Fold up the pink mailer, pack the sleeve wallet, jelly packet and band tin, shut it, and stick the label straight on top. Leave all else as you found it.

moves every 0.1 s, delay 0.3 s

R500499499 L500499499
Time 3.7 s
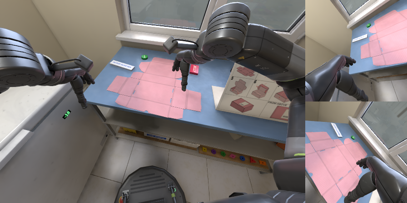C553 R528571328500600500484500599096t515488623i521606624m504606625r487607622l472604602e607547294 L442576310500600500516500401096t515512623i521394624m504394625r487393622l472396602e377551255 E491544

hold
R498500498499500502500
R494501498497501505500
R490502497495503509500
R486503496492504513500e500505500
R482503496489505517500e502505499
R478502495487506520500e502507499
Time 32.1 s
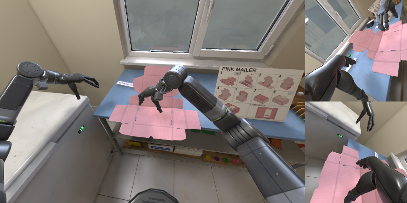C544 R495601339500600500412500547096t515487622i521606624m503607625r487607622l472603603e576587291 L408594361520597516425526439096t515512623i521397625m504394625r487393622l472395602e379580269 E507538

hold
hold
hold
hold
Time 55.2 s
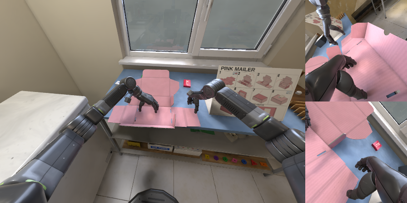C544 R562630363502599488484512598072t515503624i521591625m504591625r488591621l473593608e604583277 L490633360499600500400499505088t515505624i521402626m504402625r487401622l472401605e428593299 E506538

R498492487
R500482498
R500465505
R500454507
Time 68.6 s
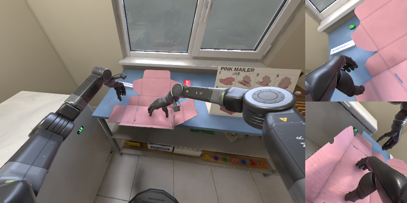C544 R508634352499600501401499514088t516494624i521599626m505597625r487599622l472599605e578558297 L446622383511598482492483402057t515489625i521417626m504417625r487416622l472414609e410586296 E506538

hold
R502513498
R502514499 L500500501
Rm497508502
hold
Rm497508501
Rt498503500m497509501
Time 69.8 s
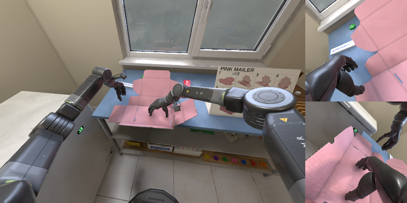C544 R508634353498600501401498514088t515495624i521598626m504598626r487599622l472599605e579559297 L446622383511598482492483402057t515489625i521417626m504417625r487416622l472414609e410586297 E506538

L523501494499499491500e500506497
L508493489498497480500e484508488
Rt497503500 L495489488497495473500
Rm496510500 L494488487497495471500i501501500
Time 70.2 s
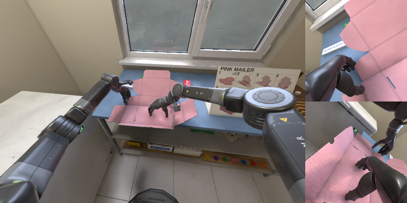C544 R508634353498600501401498514088t515495625i521598626m504597625r487599622l472599605e579559297 L455631382512598482492483402057t515489625i521417626m504417625r487416622l472414609e415591297 E506538

L500485486498495473500
L509480484500496477500t500502500i501500500m500499500r500498500l500499500
L521480484505501487500i500499500
R502514498m497509501 L531485485510507498500t501500500r500501500l500501500
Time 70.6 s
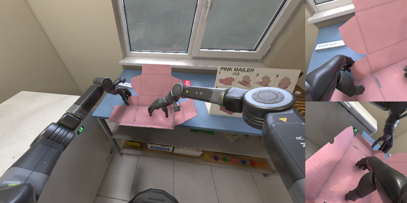C544 R508634353498600501401498514088t515495625i521598626m504598625r487599622l472599605e578559297 L458628378539590481492483402057t515489625i521416626m504417625r487416622l472414609e408595290 E506538

Rm498508501 L538494491514508508500t501494500i500503500m500502500r500506500l500506500
L539503498517505516500t501488499i501506500m500503500r500504500l500503500
Rm499507501 L537512503517501521500t501476496i500512499m500507499
L534518506516497523500t499502500i500501500m500502500
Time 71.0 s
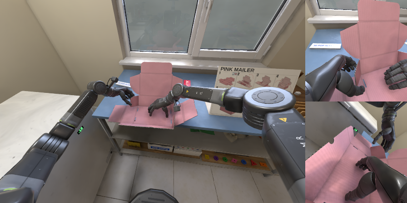C544 R508634353499600501401498514089t515494624i521598626m503600625r487599622l472599605e579559297 L466619371560579486488491401060t515490625i520415626m504416625r487415622l472414609e404601284 E506538

L530521509515493523500
Rm500506501 L526523510514490522500i501494501
Rm500505501 L516517508509492516500i501496500
L506508504504496507500
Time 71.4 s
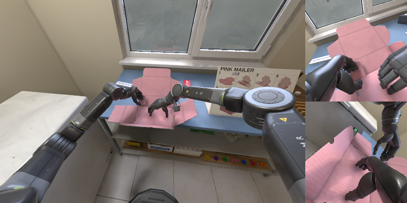C544 R508634353499600501401498514089t515495624i521598626m503601625r487599622l472599605e578558297 L479624372537593504485510402036t516474623i520424625m504421625r487419622l472417609e411603287 E506538

Rm500504501 L494493499499502498500
L485481493495508491500
Rm500503501 L479472490493511487500
L477470489493512486500t500502500i500499500m500498500r500498500l500499500
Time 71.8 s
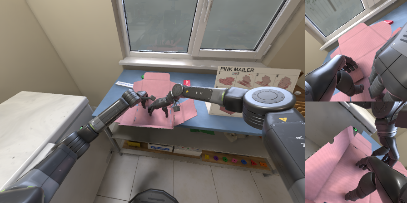C544 R507634353499600501401499514089t515495624i521598626m503601625r487599622l472599605e578558297 L486630375514597519492521403052t515486624i521419625m504420625r487419622l472417609e420606289 E506538

Rt496504500m500502501 L473470489495513490500t500503500m500497500r500497500l500498500
Rt496504500 L468470489498514494500
Rm500502502 L461469488501515497500
L459469488502516498500
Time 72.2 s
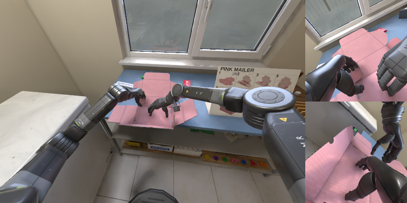C544 R508634353499600501401499515089t516495624i521598626m504601625r487599622l472599605e578558297 L479620371531595509482515403053t515487624i521418625m504419625r487419622l472417609e409602287 E506538

Rm500501502 L470478492501511499500
L487491497
Rt496505501m500501502 L498499500
Rm500501502
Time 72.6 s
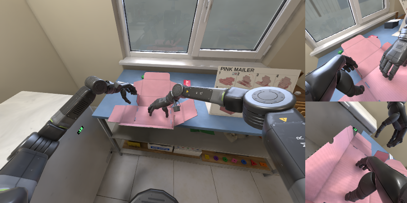C544 R508634353499600501401498515090t515495624i521598626m504601625r487599622l472599605e578558297 L467609366537593503465517408057t514489624i521417625m504417625r487417622l472415609e396595282 E506538

Rm500500502
hold
hold
L501501502
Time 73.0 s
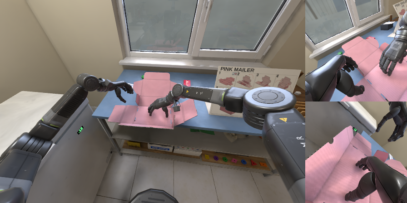C544 R508634353498600502401498515090t515494624i521598626m504600625r487599622l472599605e579558297 L461605364538592501459517410057t514489624i521417625m504417625r487417622l472415609e394593281 E506538

Rt496506501m500500502 L500502502
Rm500499502
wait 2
Rm500499501 Le495494500
L501500500e489485500
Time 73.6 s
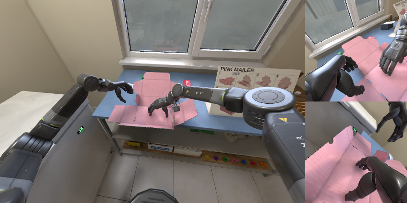C544 R508634353498600502401498515090t515494624i521598626m504600625r487599622l472599605e579558297 L461605364538592501459517410057t514489624i521417625m504417625r487417622l472415609e394594281 E506538

Rt496507501m500498501 Le486478500
Le487476500
Rm500498502 Le488475501
Le489476501
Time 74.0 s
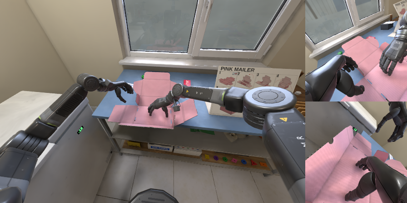C544 R508634353499600502401498515090t515494624i521598626m504600625r487599622l472599605e579558297 L461605364538593501459517410057t514489624i521417625m504417625r487417622l472415609e392591281 E506538

Le491477501
Rt496508501 Le493477501
Le494477501
Rm500497503 Le495477502
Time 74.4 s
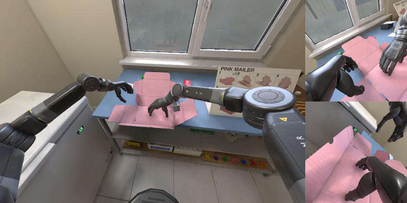C544 R508634353499600501401498515090t515494624i521598626m504600625r487599622l472599605e579558297 L462605364538593501459517410057t514489624i521417625m504417625r487417622l472415609e387581281 E506538

Le496481501
Rt496508501
Rm500497502
hold
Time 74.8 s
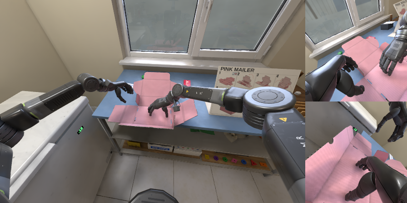C544 R508634353499600502401498515089t515495624i521598626m504600625r487599622l472599605e579558297 L462605364538592501459517410057t514489624i521417625m504417625r487417622l472415609e385571281 E506538

Rm500496502
hold
L501500500500501500500t501501500m500499500r500499500l500499500
Rt497508501 L500501485507507501500t501503500i500497500m500497500r500497500l500497500
L499502464517514501500t500503500
Rt498508500m500496501 L498503449524519501500t500502500
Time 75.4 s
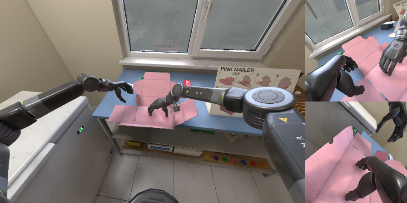C544 R508634353498600502401498515089t514495624i521598626m504599626r487599622l472599605e579558297 L461605364538592501459517410057t514489624i521417625m504417625r487417622l472415609e384569281 E506538

L498503445526521501500
L500508448523519501500
Rt498508501 L502514452518516501500
Rm500495502 L504523462511510501500
